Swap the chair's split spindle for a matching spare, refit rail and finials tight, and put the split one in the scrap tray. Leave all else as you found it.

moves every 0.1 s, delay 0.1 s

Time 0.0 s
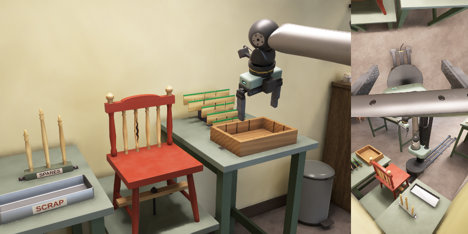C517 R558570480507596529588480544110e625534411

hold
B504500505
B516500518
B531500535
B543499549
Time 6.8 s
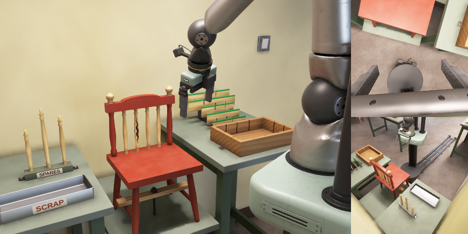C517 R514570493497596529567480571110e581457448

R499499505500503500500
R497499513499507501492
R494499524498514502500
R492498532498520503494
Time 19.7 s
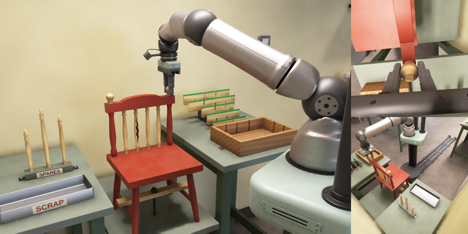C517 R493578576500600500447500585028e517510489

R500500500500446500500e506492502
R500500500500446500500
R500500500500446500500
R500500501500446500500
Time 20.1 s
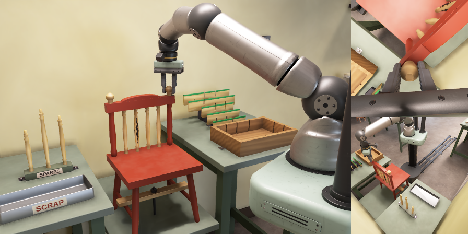C517 R493578576500600500402500517028e520506491

R500500501500445500500e507494503
R499500501500445500500
R499500500500446500500
R499500500500446500500
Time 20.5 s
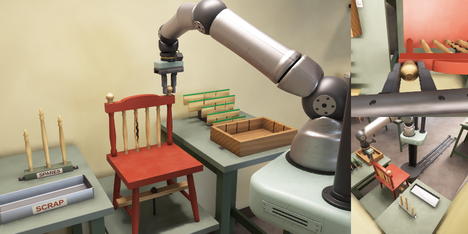C517 R493578576500600500421500438028e524503493

R499500500500445500500e508494504
R499500500500446500500
R499500500500446500500
R499500500500445500500
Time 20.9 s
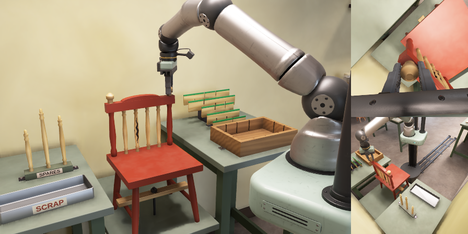C517 R493578576500600500492500400028e528500495

R499500500500446500500e508495505
R499500500500446500500
R499500500500445500500
R499500500500445500500
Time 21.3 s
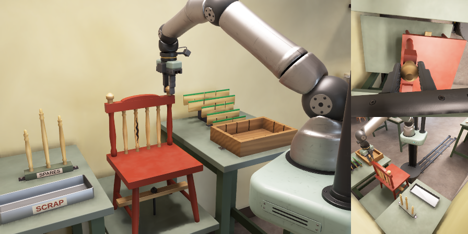C517 R493578576500600500569500428028e532497497

R499500500500446500500e509497505
R499500500500446500500
R500500500500446500500
R500500500500449500511
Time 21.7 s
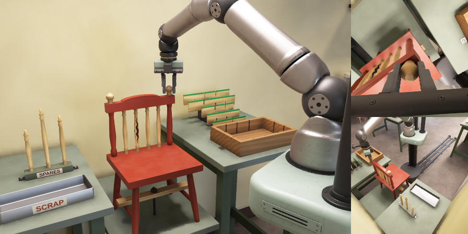C517 R493578576500600500600500503028e536496500

R500500500500469500500
R500500500500490500500
hold
R500500500500504500500
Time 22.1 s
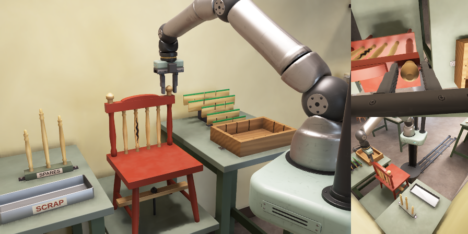C517 R493578576500600500592500540039e539495502

R500500500500523500500
R500500499500544500500e490502492
R500500500500553500500
R500500500500554500500
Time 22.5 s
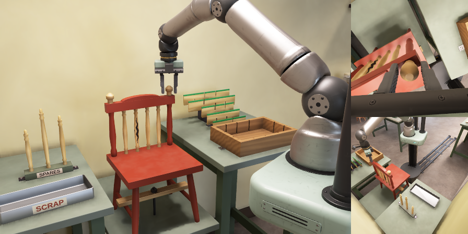C517 R493578576500600500600500506039e537496501

R500500501500554500500
R500500500500555500500e489504492
R500501500500555500500
R500500500500554500500
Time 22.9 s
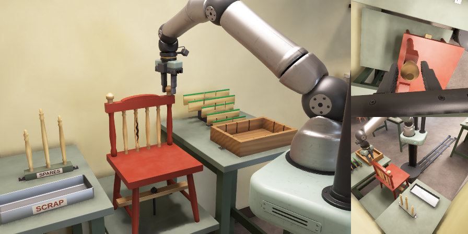C517 R493578576500600500571500430039e533497498

R500500500500554500500
R500500499500554500500e489507493
R500501500500554500500
R500500500500554500500
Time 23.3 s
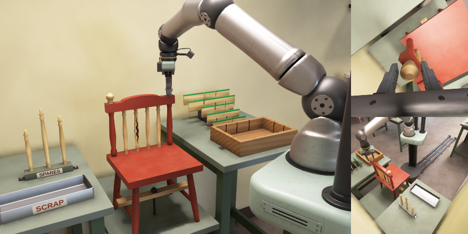C517 R493578576500600500486500401039e529499495

R500500500500554500500
R500501500500554501500e489507494
R500500500500554501500
R500500500500554500500
